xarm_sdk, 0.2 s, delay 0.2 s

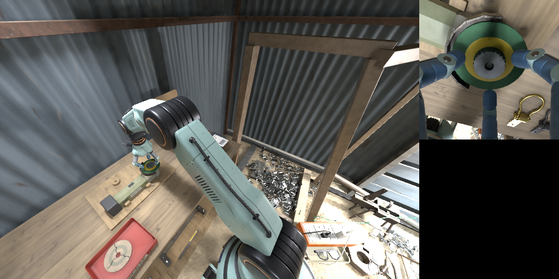R 595 45 128, 0 0 -100, 7 -100 0, 56, tips 0 -37 147, 31 17 147, -30 19 147. Base. Camera 31 151 720, 52 -52 -67, -71 -71 0
arm.set_servo_cartesian([595.4, 45.5, 128.4, -179.8, -0.2, 3.9])
arm.set_gripper_position(338)
arm.move_thumb(0.0, -37.3, 146.7)
arm.move_index(31.0, 17.4, 146.7)
arm.move_middle(-30.5, 18.7, 146.8)
base.move(0.0, 0.0, 0.0)

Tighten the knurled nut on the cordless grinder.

arm.set_servo_cartesian([592.7, 45.8, 170.8, -172.6, -12.3, 3.1])
arm.set_gripper_position(540)
arm.move_thumb(0.0, -53.5, 146.4)
arm.move_index(46.6, 26.3, 146.4)
arm.move_middle(-45.9, 27.0, 146.5)
